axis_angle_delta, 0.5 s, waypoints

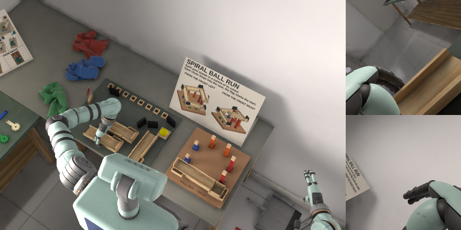R 457 -462 1133, 50 29 -82, 71 41 58, 81, tips 13 -10 103, 18 89 104, 3 90 105. L 342 420 769, 0 0 -100, 100 0 0, 56, tips 13 -5 105, 17 -73 105, 4 -74 106. Base. Camera -203 -299 2501, 42 25 -87, 53 -85 1

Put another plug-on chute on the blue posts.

right position: 0.0 0.0 0.0; thumb: 0.0 0.0 0.0; index: 0.0 0.0 0.0; middle: 0.0 0.0 0.0
left position: 0.0 0.0 -0.2; rotation: 0.33 -0.94 0.04 0.1; gripper: 3.7; thumb: 0.1 -1.7 -0.1; index: 0.0 1.0 0.0; middle: 0.0 0.6 -0.1
base: 0.0 0.0 0.0
